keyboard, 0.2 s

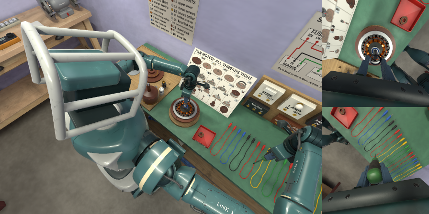R 440 656 154, 0 100 0, 94 0 35, 29. L 131 743 506, 0 100 -1, -43 0 -91, 32. Base. Camera 928, -3 85 52, 100 3 0

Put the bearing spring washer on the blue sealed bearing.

R> x28 L> f2 x10
